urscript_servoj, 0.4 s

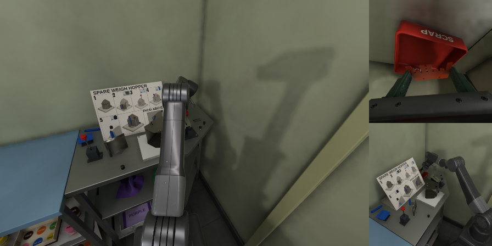R joints 15 63 31 30 65 -59, 841 -163 68, 46 35 -82, -60 80 0, 77. Torso joints 423. Base. Camera -81 -20 601, 79 -17 -59, -21 -98 0
servoj([0.2607, 1.1057, 0.5390, 0.5209, 1.1413, -1.0359])
rq_move(76)
set_torso([0.423])
set_base([0.000, 0.000, 0.0000])

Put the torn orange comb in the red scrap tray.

servoj([0.2595, 1.1102, 0.5415, 0.5214, 1.1341, -1.0386])
rq_move(86)
